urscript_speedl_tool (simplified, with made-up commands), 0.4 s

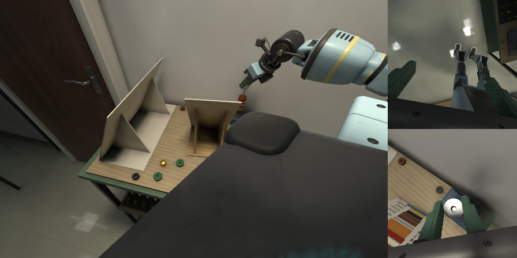R 216 339 596, -28 84 46, 85 -1 53, 29. L -312 168 -112, 0 100 0, 70 0 72, 110. Base. Head -46 46. Camera 556, 0 71 70, 100 0 0

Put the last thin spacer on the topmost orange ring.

right: speedl(in_tool([-0.016, 0.001, 0.022, 0.00, 0.00, 0.00]), a=5)
right: rq_move(195)
left: speedl(in_tool([0.000, 0.000, 0.000, 0.00, 0.00, 0.00]), a=5)
left: rq_move(0)
set_base([0.000, 0.000, 0.000])
set_head([0.00, 0.00])
